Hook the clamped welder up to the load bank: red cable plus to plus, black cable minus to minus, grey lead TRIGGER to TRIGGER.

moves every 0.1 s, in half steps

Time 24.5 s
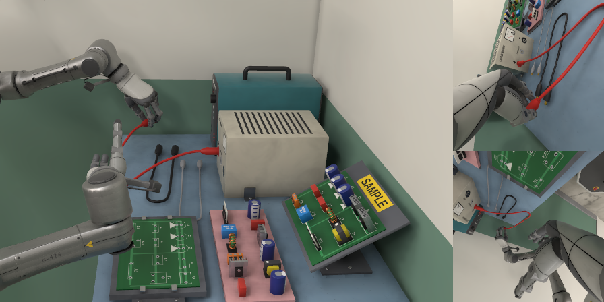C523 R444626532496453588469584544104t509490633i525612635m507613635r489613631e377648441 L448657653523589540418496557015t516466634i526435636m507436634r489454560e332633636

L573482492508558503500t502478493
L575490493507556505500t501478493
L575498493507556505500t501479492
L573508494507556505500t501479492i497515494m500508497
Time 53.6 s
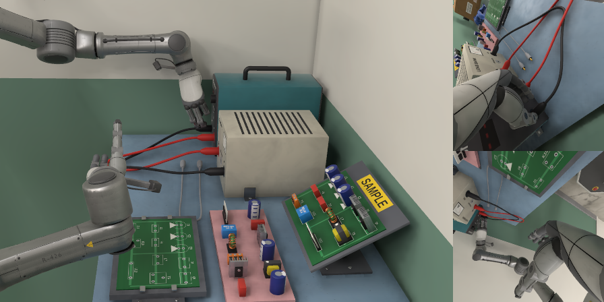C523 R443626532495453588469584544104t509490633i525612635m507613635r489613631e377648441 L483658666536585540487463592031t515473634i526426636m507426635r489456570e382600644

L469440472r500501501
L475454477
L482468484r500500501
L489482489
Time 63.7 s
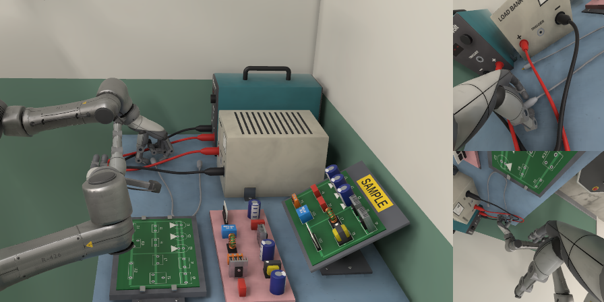C523 R444626532496453588469584544104t509490633i525612635m507613635r489613631e377648441 L452681628500600500404500471010t517466622i518428623m507453579r489456570e342647613

L498498498t501489496i502512496r500500497
L500490498t499505501i499499502m500500502r500500502
L502480498t498508502m500500502r500500503
L520468502496498498500t498509503i498495503m500500502
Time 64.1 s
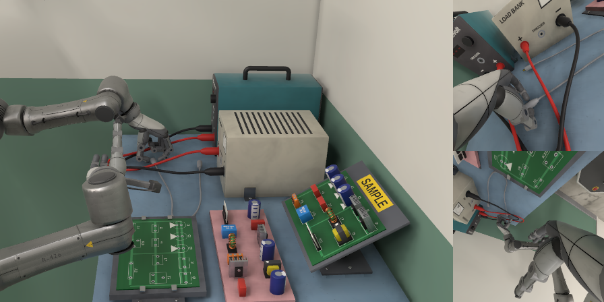C523 R443626532496453588469584544104t509490633i525612635m507613635r489613631e377648441 L453679628500600499404500471011t517468622i518430624m507453579r489456571e343647613

L539460507491496495500t500503501i500498501m500500502
L565464510483496494500
L585472510479494491500i500501499
L592482507479494491500
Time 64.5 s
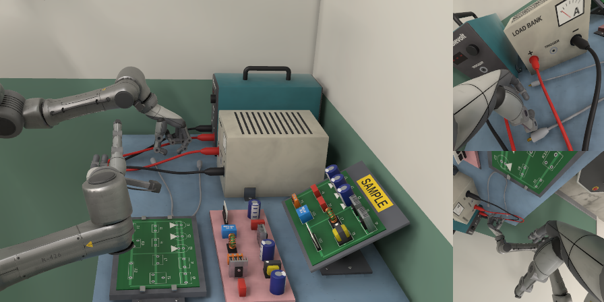C523 R444626532496453588469584544104t509490633i525612635m507613635r489613631e377648441 L468673630504599487405500467013t516470623i518429624m507453581r489456571e355643614

L586492504481494492500
L566496502485496494500
L544498501491496495500
L520498500
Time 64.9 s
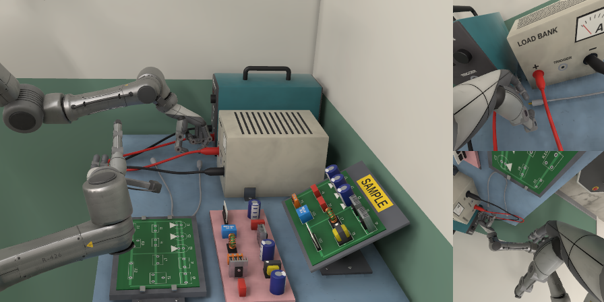C523 R444626532496453588469584544104t509490633i525612635m507613635r489613631e377648441 L481673630508597477406499465012t516470623i518429624m507453581r489456571e368638614

hold
hold
L498498500
hold
L502502498498500500500
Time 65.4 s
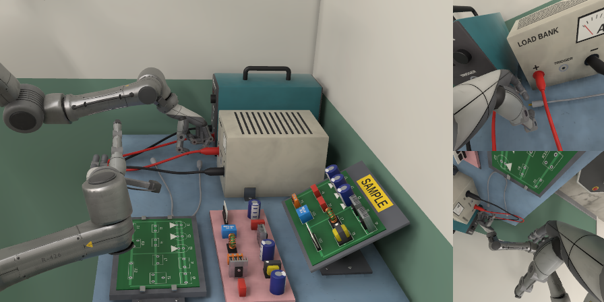C523 R443626532496453588469584544104t509490633i525612635m507613635r489613631e377648441 L481673630508597477406500465012t516470623i518429624m507453581r489456571e368638613

L505506495496500498500
L511516491494502497500
L514526487492502497500
L513528489494502497500
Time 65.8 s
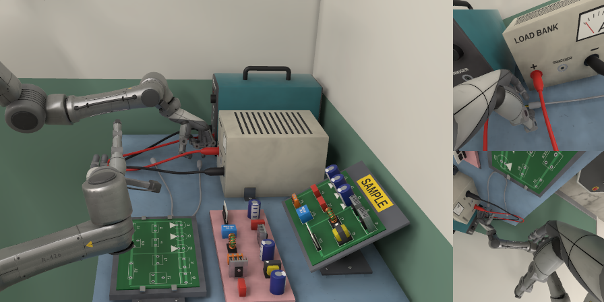C523 R443626532496453588469584544104t509490633i525612635m507613635r489613631e377648441 L484676629509596473406500466012t516470623i518429624m507453581r489456571e370638612

L507528493t500498500i500501500
L503520494498500498500t501495500i501504500
L500512496t501494500i501505500
L500504498t501494500i500505500
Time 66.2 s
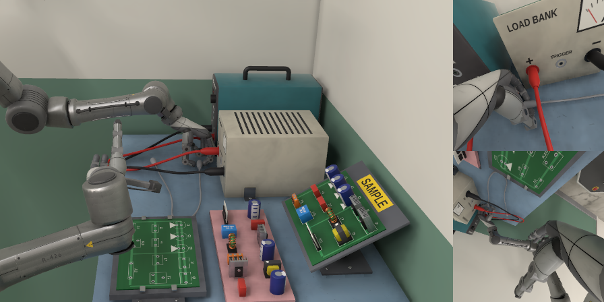C523 R444626532496453588469584544104t509490633i525612635m507613635r489613631e377648441 L485681628510595471406500466007t517466623i519432624m507453581r489456571e371638611

Lt501495500i500505500
Lt500498499i500502499
Lt500494497i501506497m500500498r500500498
Lt501489496i502510495m500500496r500500497
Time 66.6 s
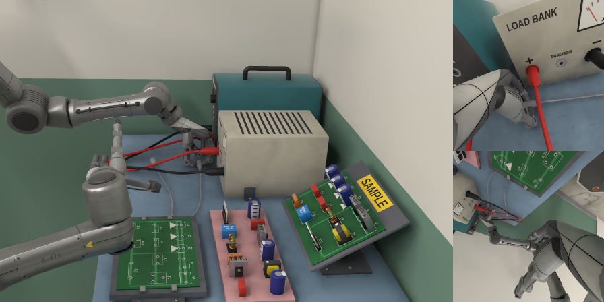C523 R443626532496453588469584544104t509490633i525612635m507613635r489613631e377648441 L485681628510595471406500466003t517463622i518434623m507453580r489456571e371638611

Lt501488496i502512495r500500497
Lt500491498i501508497m500500496r500500497
Lt500496499i501505499m500500497r500500497
Lt500496499m500500497r500500497
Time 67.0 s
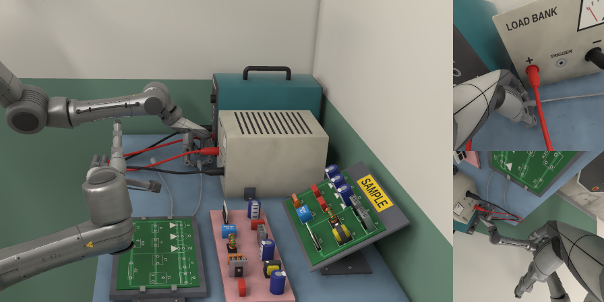C523 R443626532496453588469584544104t509490633i525612635m507613635r489613631e377648441 L485681628510595471406500466002t518462622i519435623m507453575r489456567e371638611

Lt500495498i501505498m500500497r500500497
Lt500495498m500500497r500499497
L494498499
L490496499502500500500t500495499m500500497r500499497
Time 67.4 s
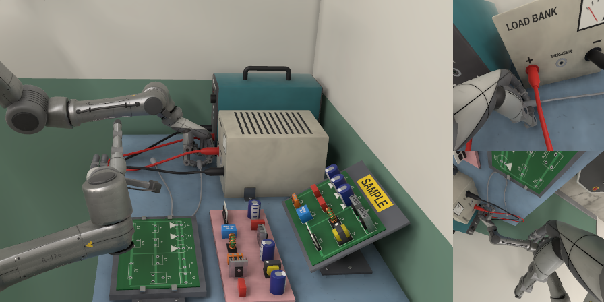C523 R444626532496453588469584544104t509490633i525612635m507613635r489613631e377648441 L485682628510595471406500466003t517463622i519435623m507453571r489456563e371638611

L480496500504500502500
L470494500508502503500
L461494506514502504500t500495498m500499499r500498499
L456494511517502506500t500494498
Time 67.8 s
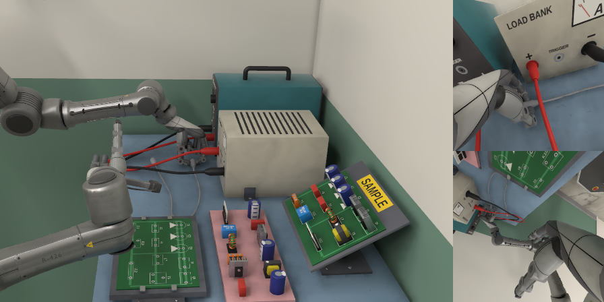C523 R444626532495453588469584544104t509490633i525612635m507613635r489613631e377648441 L481681628509597475406500467003t517463622i519435623m507453569r489455561e366640612

L458496517519502506500t500493497i501506497m500498499
L461498524519504508500t500491497i501508496
L467498524517504506500t500492498i501507497
L471498525515502506500t500495499i501504499
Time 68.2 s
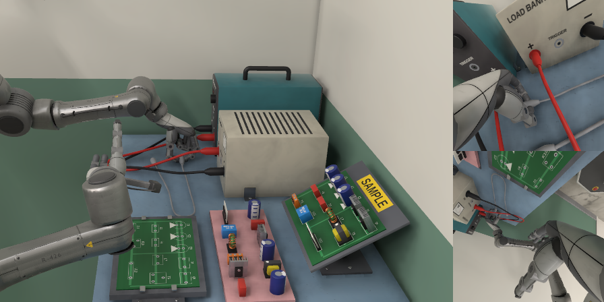C523 R444626532496453588469584544104t509490633i525612635m507613635r489613631e377648441 L471681634504599490405500469003t518463622i519435623m507451568r489453560e360641614

L480498518511502505500t500495499
L487500511508502503500t500496498
L491500505t500498499i500502499
L496498502502500500500t500501500i500500499
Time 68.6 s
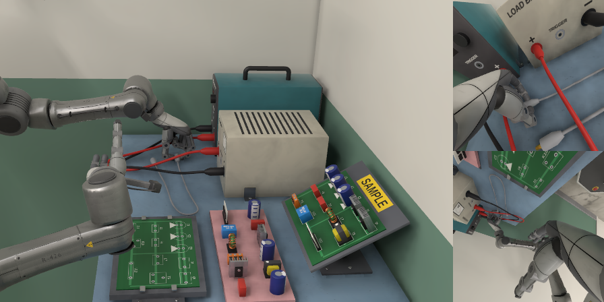C523 R444626532496453588469584544104t509490633i525612635m507613635r489613631e377648441 L468681637501600496405500470004t517463622i519435624m507451568r489453560e358642616

L498498500
Lt500501500i500499500
Lt500501500
Lt500502500i500498500
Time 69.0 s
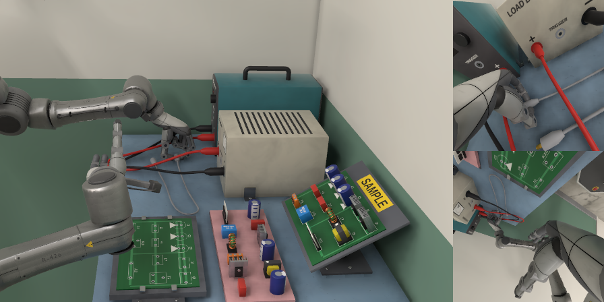C523 R444626532496453588469584544104t509490633i525612635m507613635r489613631e377648441 L468681637501600497405500469006t517465622i519433623m507451568r489453560e358642616

Lt499506500i499495500m500501502r500501502
Lm500502507r500502506
Lm500502508r500502508
Lm500501508r500501510
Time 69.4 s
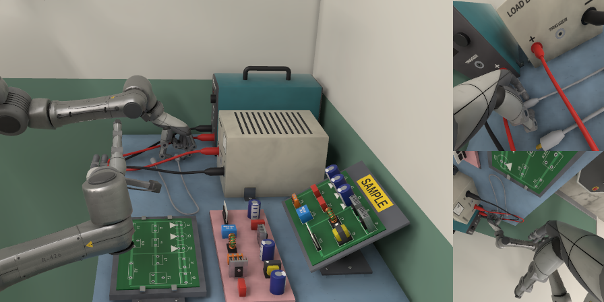C523 R443626532496453588469584544104t509490633i525612635m507613635r489613631e377648441 L468681637501600497405500469013t516470622i518429623m507453574r489455566e358642616

Lr500501510
Lm499499503r500501508
hold
Lm500500501
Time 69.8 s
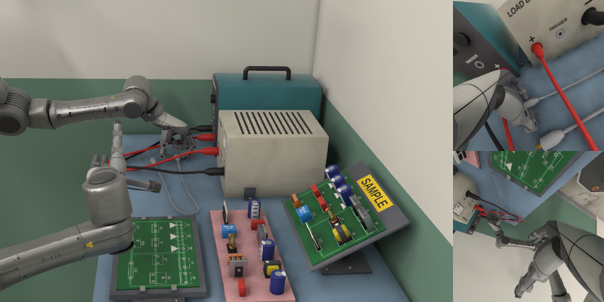C523 R443626532496453588469584544104t509490633i525612635m507613635r489613631e377648441 L468681637501600497405500469014t516471622i518428623m506453579r489457576e358642615

Lm500500501r499500500
L498496498506500503500r500500499
L498496496514502504500r500500498
L501496494523504507500r500499497
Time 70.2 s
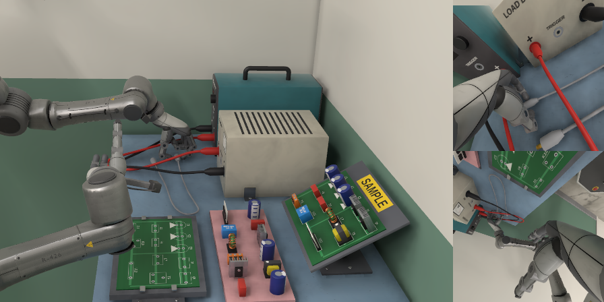C523 R444626532496453588469584544104t509490633i525612635m507613635r489613631e377648441 L468681637500600503405501470014t516471622i518428623m507453580r489457575e358642615

L501498494535506510500r500499497
L501498492543506513500r500500497
L501498490545506513500
L501498490543506511500
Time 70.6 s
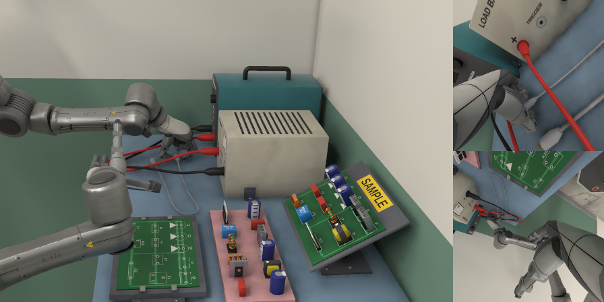C523 R444626532496453588469584544104t509490633i525612635m507613635r489613631e377648441 L469681637492594533403501474014t516471622i518428623m507453580r489457572e361642613

L501498490543506511500
L501502492541506511500
L501502494541506511500t500499500
L501502494531504508500t501495500i501504500
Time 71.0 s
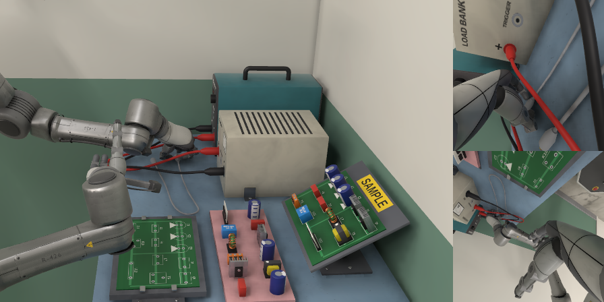C523 R443626532496453588469584544104t509490633i525612635m507613635r489613631e377648441 L469681637488580559402501479013t516470622i518428623m507453580r489457571e363642611

L498502496521502507500
L498502498512502503500t501495500i501505500
Lt501495500i500505500
Lt501495500i500505500
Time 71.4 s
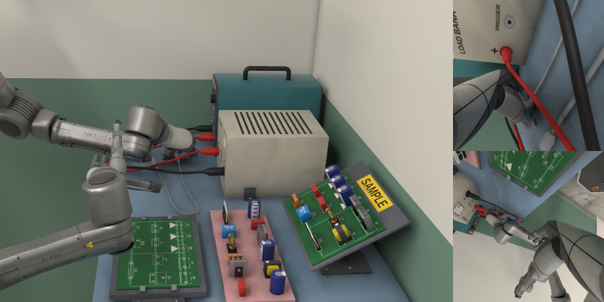C523 R443626532496453588469584544104t509490633i525612635m507613635r489613631e377648441 L469681637487575565402501480005t517464622i518433624m507453580r489457571e365642610

Lt500501500i500505500
Lt500498499i500502499
Lt501489496i502510495m500500498r500500498
Lt502480492i503518490m500500496r500500497
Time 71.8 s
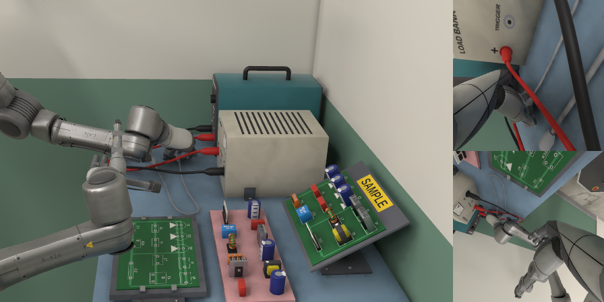C523 R444626532496453588469584544104t509490633i525612635m507613635r489613631e377648441 L469681637487575565402501480002t518462622i518434623m507453579r489457571e365642610

Lt502477490i504521488r500500497
Lt502478491i504520489m500500497r500500497
Lt502478491m500500497r500500497
Lt502479491i503521489m500500497r500500497
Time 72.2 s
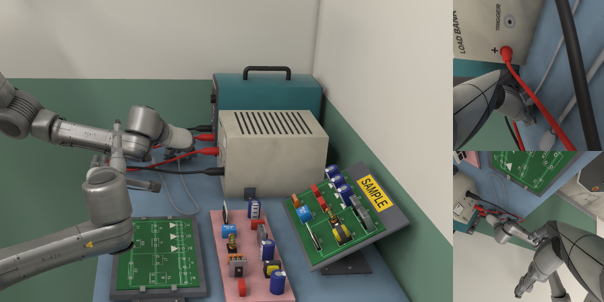C523 R443626532495453588469584544104t509490633i525612635m507613635r489613631e377648441 L469680637487575565402501479001t518461622i520435623m507453574r489457566e365642610

L496500498t502479491m500500497r500499497
L496494498t502479490m500500497r500499497
L496476498500506502500t502479490m500500497r500499497
L499452494502514502500t502478490m500500497r500499497
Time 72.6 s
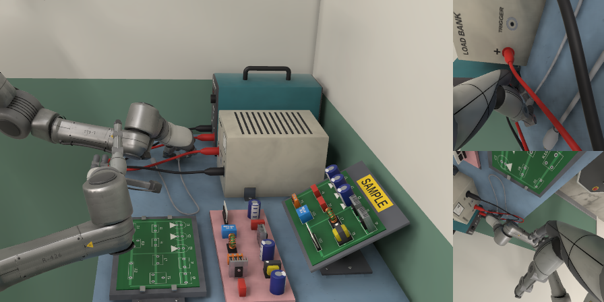C523 R444626532496453588469584544104t509490633i525612635m507613635r489613631e377648441 L469678636488575565402499482001t518461622i519435623m507453570r489456562e364642610

L501434488502522500500t502481492i503518490m500499497
L506428481502532502500t501487495i502513494r500499498
L509430475504540502500t501490496i502510495m500499498r500499499e491480545
L514438467504546502500t501487495i502512494m500499499r500498499e492476551
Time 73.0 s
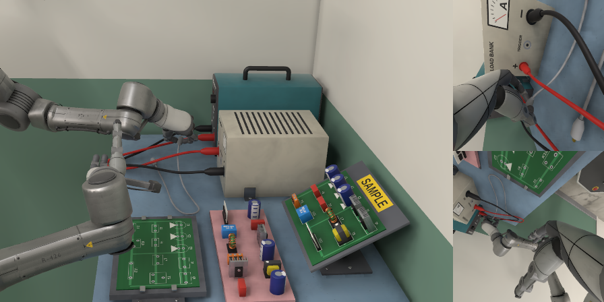C523 R443626532495453588469584544104t509490633i525612635m507613635r489613631e377648441 L471665633500574568400498502002t518461622i519435623m507452568r489454560e362639617

L516450464504550502500t502485494i503515493r500499500
L519462458504554504500t502482492i503517491
L521470456504556504500t502480491i504519490
L521474456502554502500t502478490i504520488
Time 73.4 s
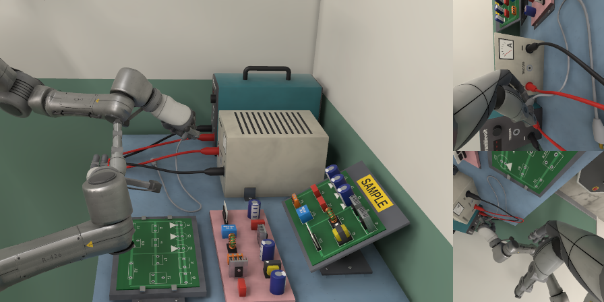C523 R444626532495453588469584544104t509490633i525612635m507613635r489613631e377648441 L476657624527571565410494543002t518461622i518435623m507451567r489453560e360634628

L521482458502552502500t502478490
L521490458502552502500t502478490
L521500458502554504500t502479490
L523506456502556504500t502479490i502521488
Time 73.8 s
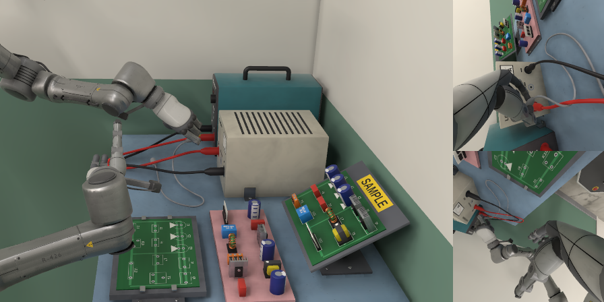C523 R444626532496453588469584544104t509490633i525612635m507613635r489613631e377648441 L482656615547571553433491573001t518461622i521435623m507451567r489453560e361625637

L523512458502554504500t502479491
L525514463502550504500t502479491
L524520471502544502500t503479491
L523526478502538502500t503479490
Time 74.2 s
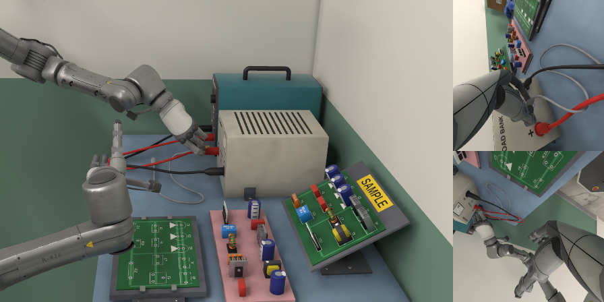C523 R444626532496453588469584544104t509490633i525612635m507613635r489613631e377648441 L487660607561571536461487591001t518461622i520435623m507451567r489453560e367614644

L520530488500528502500t503479490
L519532496500520502500t503479490
L514526498500514502500t503479491
L508516499t503479491
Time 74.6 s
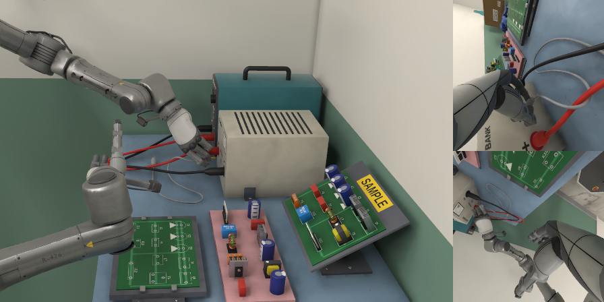C523 R444626532496453588469584544104t509490633i525612635m507613635r489613631e377648441 L491666606564571528474486596002t518461622i520435623m507451567r489453560e373608645

L502506498500504500500t503479491
Lt503481492i502518490
L498498498t502486495i501513494
Lt502491497i500509496r500500499
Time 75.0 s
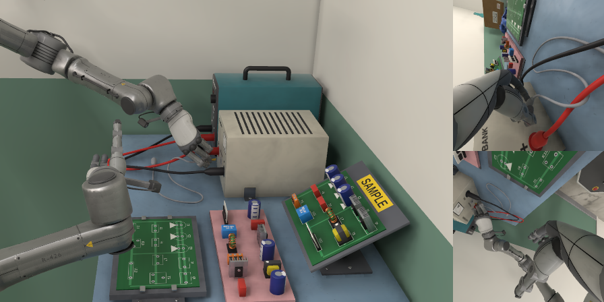C523 R443626532496453588469584544104t509490633i525612635m507613635r489613631e377648441 L492667606565571527475486596002t518461622i519435623m507451567r489453560e374608645

hold
hold
L500496498498500502500r500500501
L502496498497500506500
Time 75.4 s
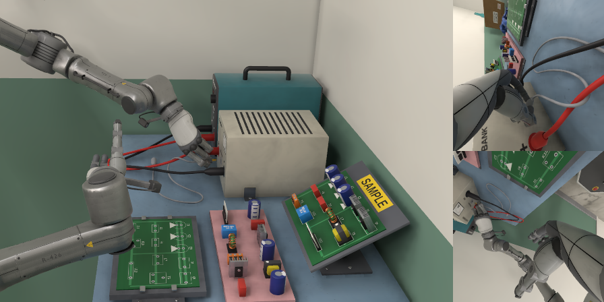C523 R443626532496453588469584544104t509490633i525612635m507613635r489613631e377648441 L492667606564572526476487596002t518462622i519435623m507451567r489453560e374607645

L506496499499502512500
L508498497498504516500
L508496497498504514500t503489496i502510496m500500501
L504496496499502510500t502486495i502512495
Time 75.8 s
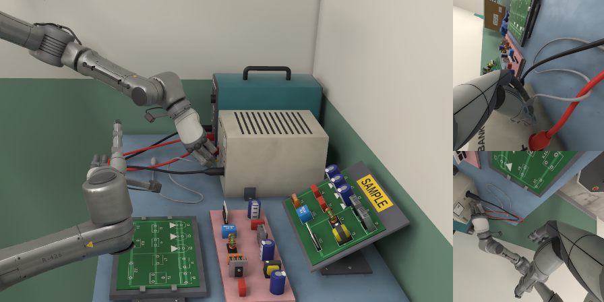C523 R444626532496453588469584544104t509490633i525612635m507613635r489613631e377648441 L493668606558578524479486597002t518461622i519435623m507451567r489453560e380602644

L500496498t502488495i502511495
Lt502490496i501509496
hold
hold
L500498498500502500500
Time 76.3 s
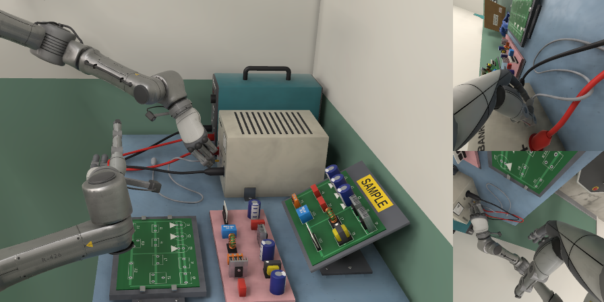C523 R443626532496453588469584544104t509490633i525612635m507613635r489613631e377648441 L494668606557579524479486597002t518461622i519435623m507451568r489453560e381601644

L500498498500504498500
L502498498500506496500
L504498500500506496500
L508498501
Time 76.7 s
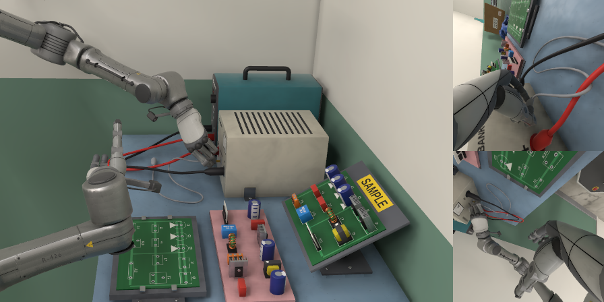C523 R443626532496453588469584544104t509490633i525612635m507613635r489613631e377648441 L494668606559578522483486598002t518462622i519435623m507451568r489453560e382601644

L510498499
L508496497
L506496497t502489496i502510496
L506496499t502486495i502512494
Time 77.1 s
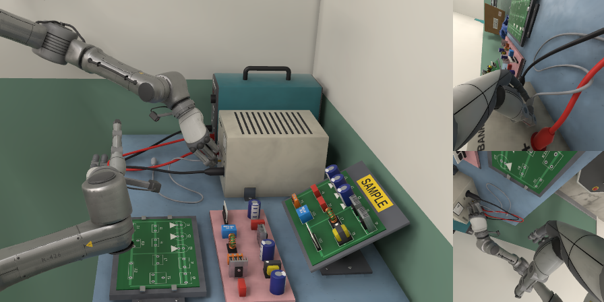C523 R443626532495453588469584544104t509490633i525612635m507613635r489613631e377648441 L496668606559578521483486598002t518462622i519435623m507451568r489453560e383600643

Lt503484494i503514493
Lt503482493i503516492
Lt503480492i503518491
L504498498t504474488i504523486
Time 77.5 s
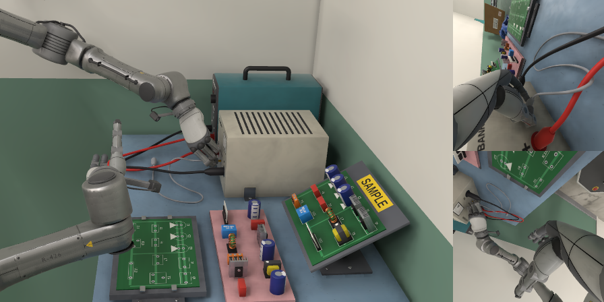C523 R443626532495453588469584544104t509490633i525612635m507613635r489613631e377648441 L496668606559578521483486598002t518462622i519435623m507451568r489453560e383600643

L510498499t506464480i508531477
L516496500t506463479i508532476
L520498498t506463478i508533475
L522496499t506463478
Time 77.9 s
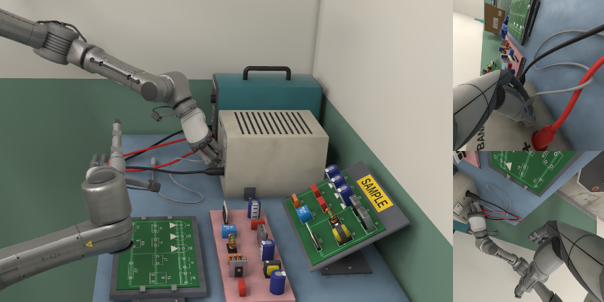C523 R443626532495453588469584544104t509490633i525612635m507613635r489613631e377648441 L497668607559578521483486598002t518461621i519435623m507451568r489453560e385600642

Lt505463479i508534475
Lt505464479
L514498498t505464479
Lt505464479
